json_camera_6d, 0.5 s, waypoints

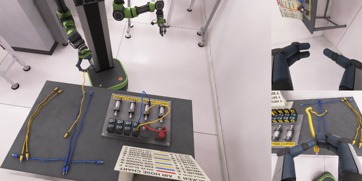R -346 -126 1043, -6 99 13, -100 -6 0, 0, tips 0 -9 127, 12 4 133, -12 9 130. L 232 -467 1299, 18 98 -3, 0 3 100, 31, tips 0 24 129, 12 -24 130, -12 -24 130. Base. Camera 1073, 2 -51 -86
{"right": {"position": [-0.346, -0.126, 1.043], "rotation": [-0.012, 0.132, -0.991, -0.998, -0.060, 0.004], "gripper": 0.000, "thumb": [0.000, -0.009, 0.127], "index": [0.012, 0.004, 0.133], "middle": [-0.012, 0.009, 0.130]}, "left": {"position": [0.232, -0.467, 1.299], "rotation": [-0.984, 0.177, -0.005, 0.001, 0.030, 1.000], "gripper": 0.031, "thumb": [0.000, 0.024, 0.129], "index": [0.012, -0.024, 0.130], "middle": [-0.012, -0.024, 0.130]}, "base": [0.000, 0.000, 0.000]}

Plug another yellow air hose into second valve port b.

{"right": {"position": [-0.344, -0.125, 1.043], "rotation": [-0.013, 0.120, -0.993, -0.998, -0.056, 0.006], "gripper": 0.000, "thumb": [0.000, 0.003, 0.119], "index": [0.012, -0.008, 0.123], "middle": [-0.012, -0.003, 0.123]}, "left": {"position": [0.232, -0.467, 1.299], "rotation": [-0.984, 0.177, -0.005, 0.001, 0.032, 0.999], "gripper": 0.031, "thumb": [0.000, 0.024, 0.130], "index": [0.012, -0.024, 0.130], "middle": [-0.012, -0.024, 0.130]}, "base": [0.000, 0.000, 0.000]}
